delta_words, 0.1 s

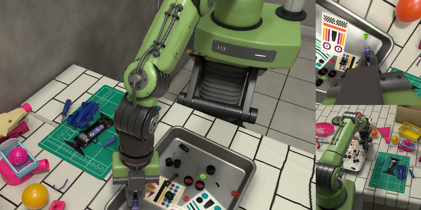R -45 610 339, -5 98 -17, -99 -7 -10, 13. Camera 630, 1 69 73, 100 -1 0

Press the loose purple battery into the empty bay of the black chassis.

R right 1 up 20 away 2 cw 7 tipright 1 close 5
